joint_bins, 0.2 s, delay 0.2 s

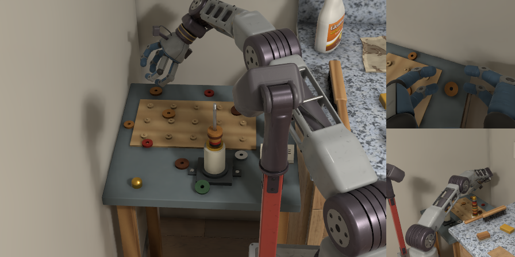R joints -27 65 43 47 72 -8, 942 516 60, -24 66 -71, 94 34 1, 47, tips 19 -32 131, 18 31 130, -18 32 131, -18 -32 130. Torso joints 299. Camera -563 249 1118, 77 7 -64, 8 -100 -2

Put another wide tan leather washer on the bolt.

128 130 129 129 126 125 95 128 128 128 128 128 128 128 128 128 128 128 128 128
